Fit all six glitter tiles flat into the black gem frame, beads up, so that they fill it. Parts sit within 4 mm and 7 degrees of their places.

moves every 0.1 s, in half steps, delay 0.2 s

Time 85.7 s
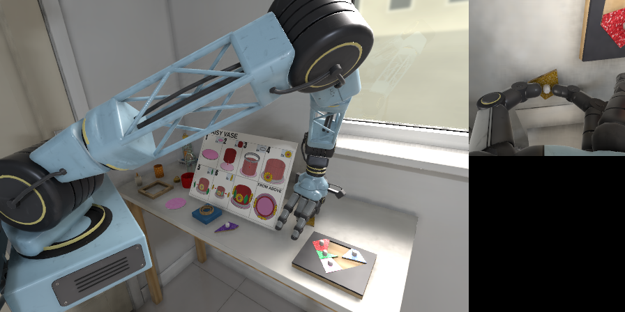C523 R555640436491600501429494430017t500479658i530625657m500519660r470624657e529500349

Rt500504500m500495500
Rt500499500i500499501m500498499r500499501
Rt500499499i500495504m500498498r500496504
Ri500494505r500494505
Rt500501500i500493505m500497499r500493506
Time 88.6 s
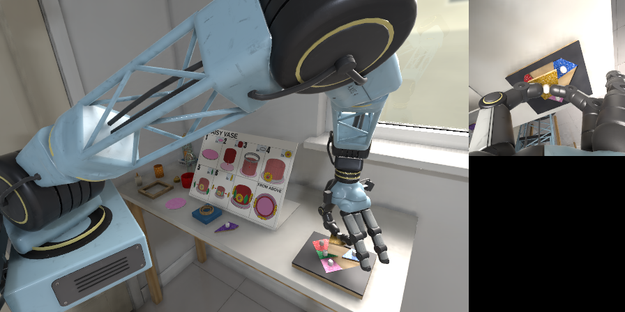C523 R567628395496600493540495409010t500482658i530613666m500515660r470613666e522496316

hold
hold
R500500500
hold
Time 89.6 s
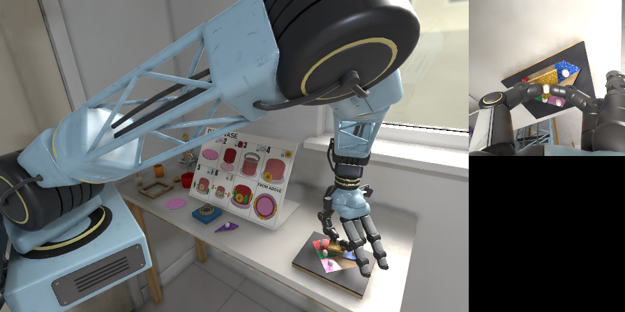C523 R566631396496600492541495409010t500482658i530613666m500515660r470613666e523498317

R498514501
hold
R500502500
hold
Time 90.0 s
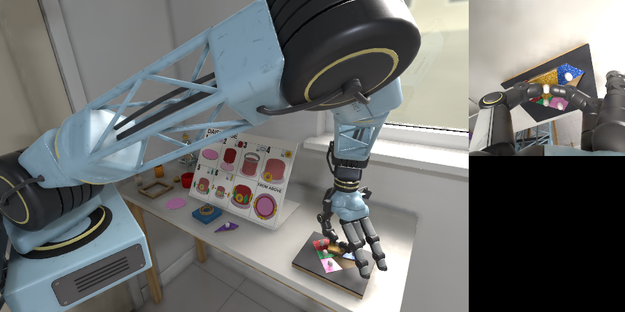C523 R567634397496600492542495410010t500482658i530613666m500515660r470613666e524500318

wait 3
R500500500
R500502500500498500500
R498504501
R498508501
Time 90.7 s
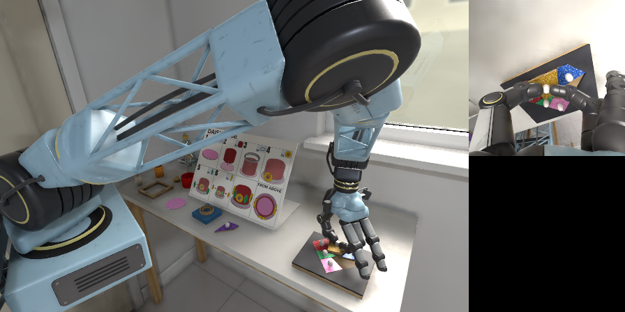C523 R567634396496600492542495410010t500482658i530613666m500515660r470613666e524500318

R500508500
R500508500
R500506500
R500504500
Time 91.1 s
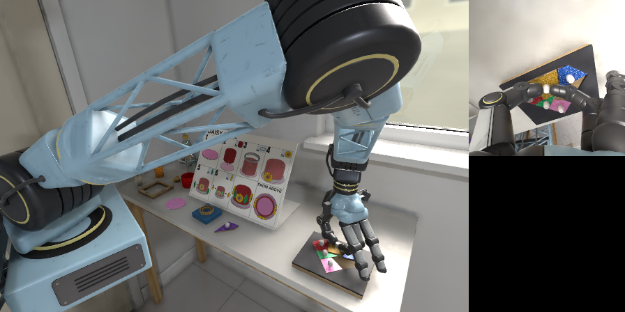C523 R567636397496600492543495410010t500482658i530613666m500515660r470613666e525501318

R501504502
R500506500
R500508500
R500498500
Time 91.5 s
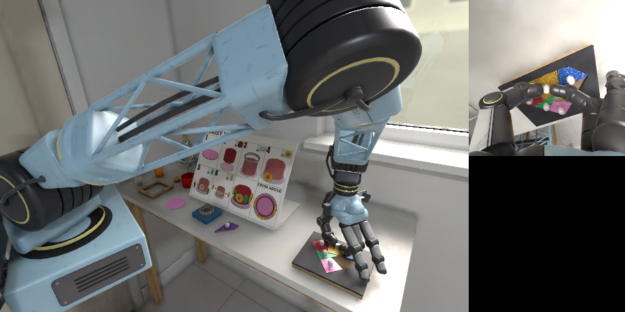C523 R567637397496600492543495410010t500482658i530613666m500515660r470613666e525501318

hold
hold
hold
hold
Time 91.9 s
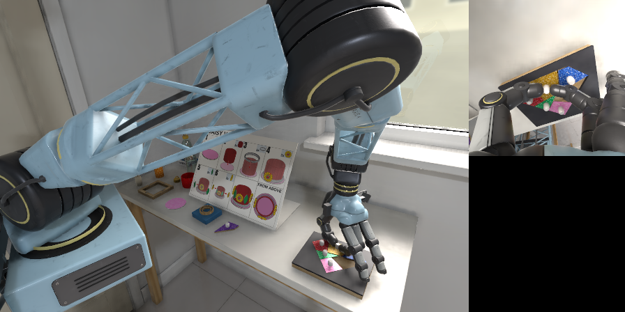C523 R567637397496600492543495410010t500482658i530613666m500515660r470613666e525501318

R500500500
Rt500501500m500498499
Rt500501500m500499500
Rt500499500m500501500
hold
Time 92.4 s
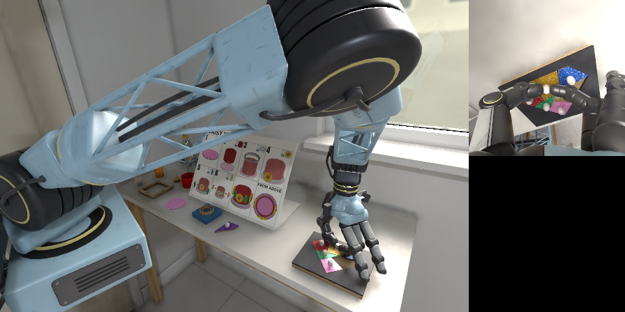C523 R567637397496600492543495410010t500482658i530613666m500515660r470613666e525501318

Rt500498500m500501500
Rt500498500m500501500
Rt500496500m500503500
hold
Rt500498500
hold
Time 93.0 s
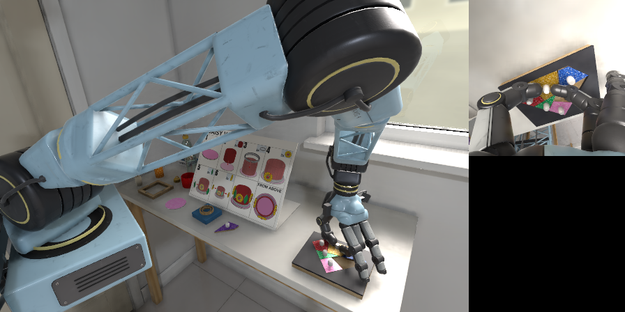C523 R567637397496600492543495410015t500479658i530613666m500518661r470613666e525501318

R500498500
R500492500
R500480500i500503498r500503498
R498464501t500501500i500507495r500507495
R493448504501500497500i500508493m500500499r500509494
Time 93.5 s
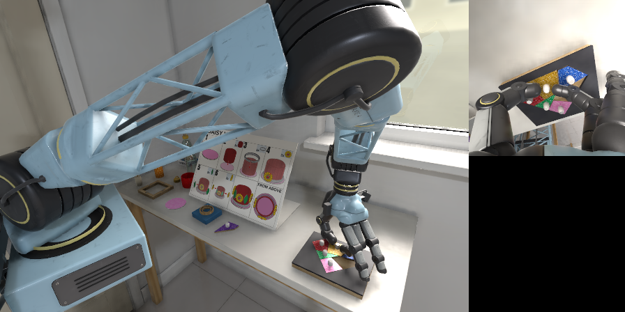C523 R567636397496600492543495410018t500478658i530613666m500519661r470613666e525501318

R478438514506502490500i500507494r500507494
R458436527509506484500i500504496r500505496
R432440543514508476500i500503497
R411448555516506475500i500503497
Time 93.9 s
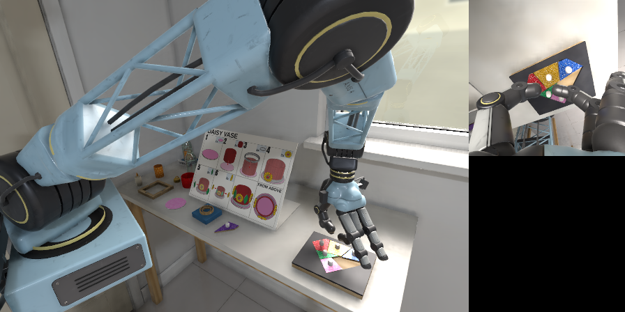C523 R564626398500600495542495409017t500479657i530619662m500519660r470622659e521494317

R395456559516504480500
R393464562511504487500i500503497e459434533
R392480565508504498500i500503497e480458543
R392498565501502506500i500503497e501482552
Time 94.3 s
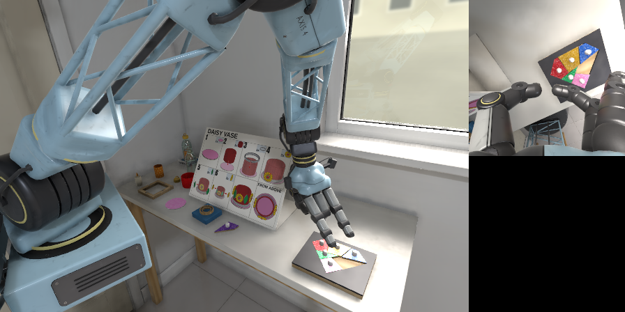C523 R546615409516599505537498407017t500479657i530618663m500519660r470624657e510475320

R391512563498504513500i500505496
R389522560494504519500
R387528552492506523500i500505496
R386534541489506522500i500505496
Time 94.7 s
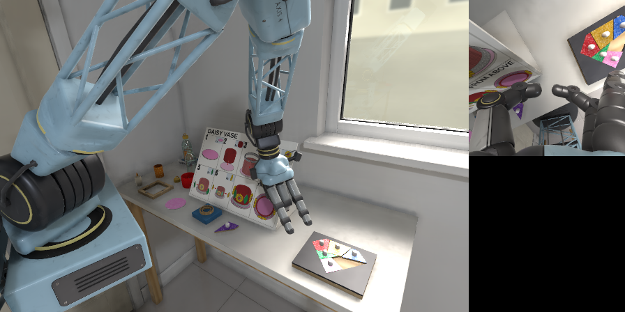C523 R524615422512599505535500406017t500479657i530617664m500519660r470624657e508470331

R386534532489506522500i500504496
R387532522488504520500
R400534513490504519500i500504496
R421540509492504515500
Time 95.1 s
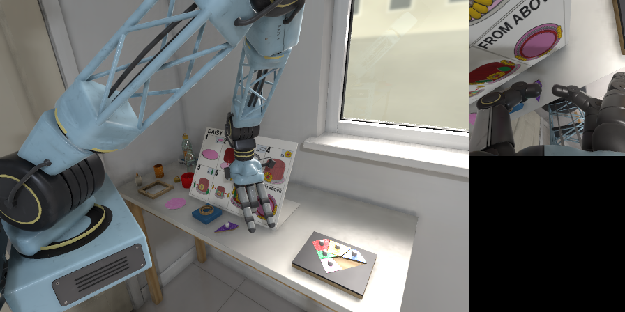C523 R500622429498600497530498405017t500479657i530621660m500519660r470624657e514474345

R448546505
R473544501498500505500
R489534501
R498522501
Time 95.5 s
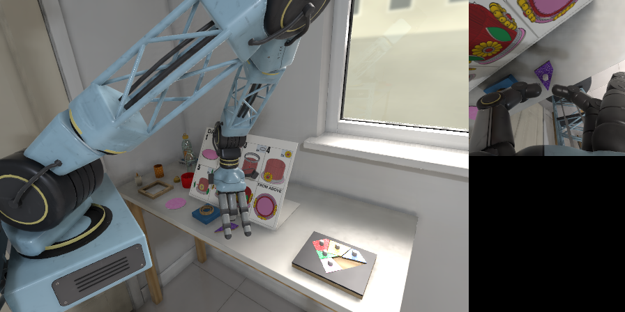C523 R486630431490599493529496404017t500479657i530621660m500519660r470624657e519481355

R500510500
hold
hold
hold
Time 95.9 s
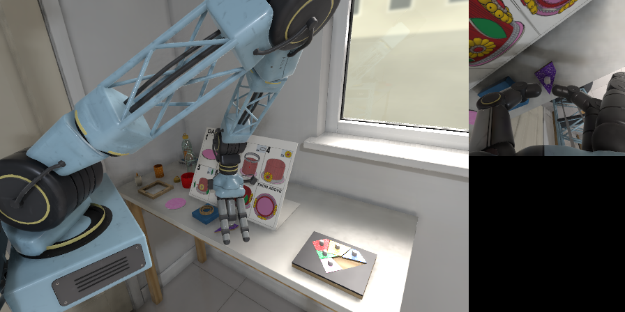C523 R485634431489599492529496404017t500479657i530621660m500519660r470624657e521485358

hold
R504510500e507512501
R506522499e512520505
R506526499e512522509
R502522499499500498500e508516511
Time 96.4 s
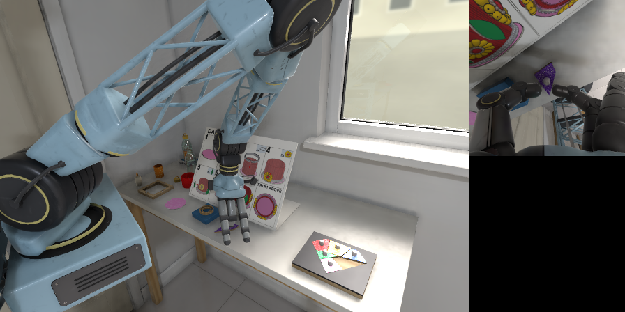C523 R486635431489599492529496404017t500479657i530621660m500519660r470624657e522485358

R500516500e506512511
R500512500e504508507
Re502502504
R500502500
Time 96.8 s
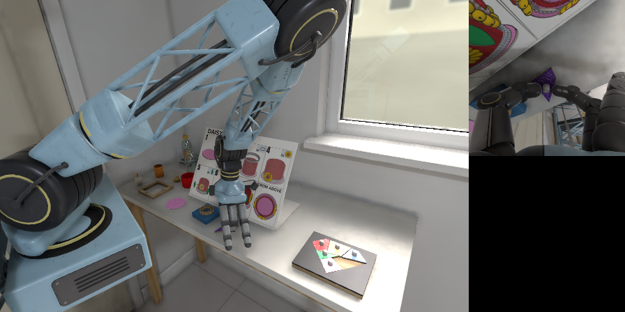C523 R486640431490599492529495404017t500479657i530621660m500519660r470624657e524489360

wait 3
Rt500503500i500503497m500497500
Rt500504500m500495500
Rt500504500
Rt500504500i500504496m500495500
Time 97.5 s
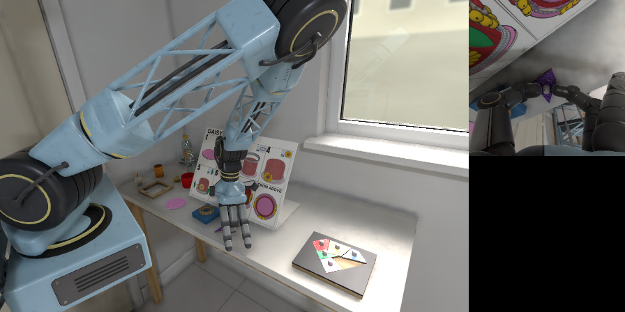C523 R486640431490599492529495404016t500479657i530621660m500519660r470624657e524490360

Rt500499500m500499499
Rt500499500i500502498m500498499r500498502
Ri500500499m500498498r500496503
Rt500501500i500499500m500497499r500495504
R500496500
R500488500i500502498r500494504
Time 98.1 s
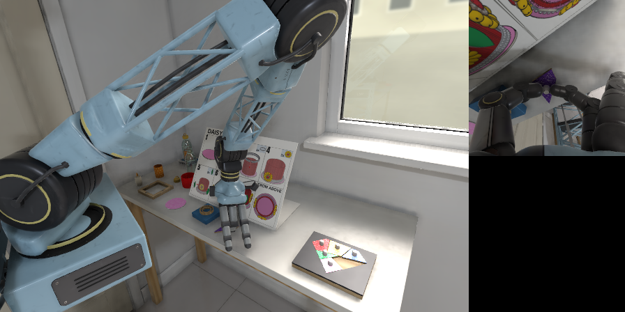C523 R486640431490599492529495404010t500481657i530618663m500515660r470622659e524489360

R504476498r500494505
R512462496501498497500t500502499
R530454488500494491500
R553452480500490484500
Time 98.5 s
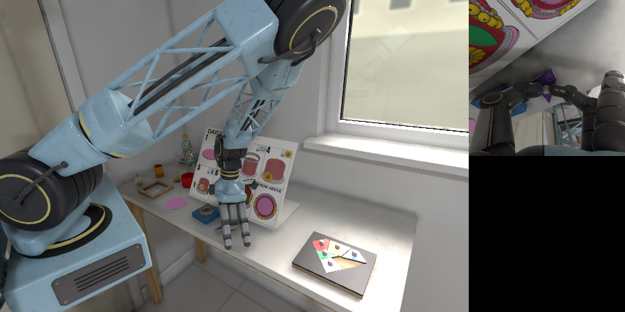C523 R486638431490599492529495404010t500481658i530613667m500514660r470616664e523488359

R575456471498484476500i500505496r500501499
R595462465498480471500
R604468462498474467500
R612474460500472466500r500499500e463456474
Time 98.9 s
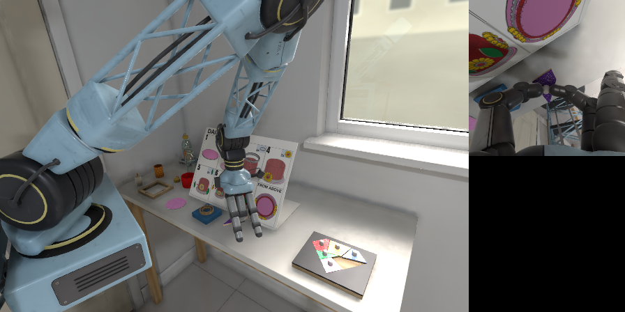C523 R496629427501600492535492407010t500482658i530613667m500514660r470614666e516477354

R612476460498470467500e470466473
R612480460498468467500e476474472
R610482463496466468500e481480474
R605486466497464470500
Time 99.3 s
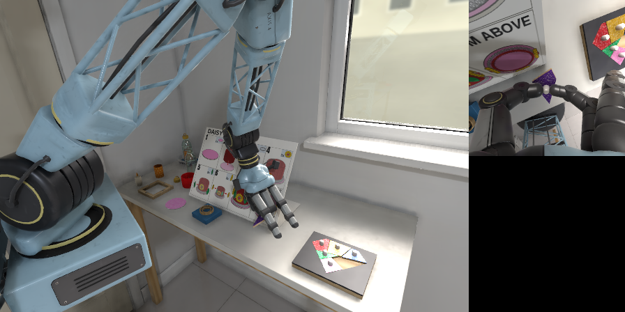C523 R519623420524597494549483415010t500482658i530614666m500514660r470613666e509468348

R601490468496462472500
R599492469495460473500
R598494472492456473500e504512461
R598500475488452474500e512520459
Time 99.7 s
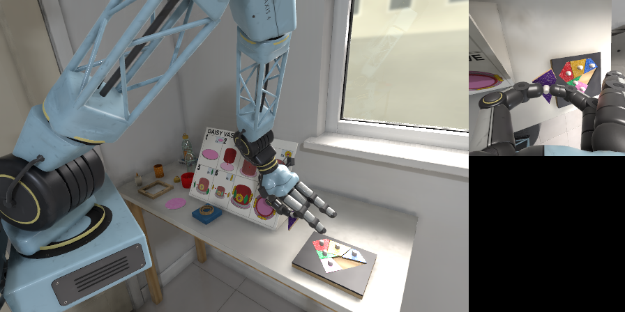C523 R541620413543590500564470430010t500482658i530614666m500514660r470613666e506465342

R593504475484448475500
R588506478480446476500
R574506478477446478500
R562504476473444480500
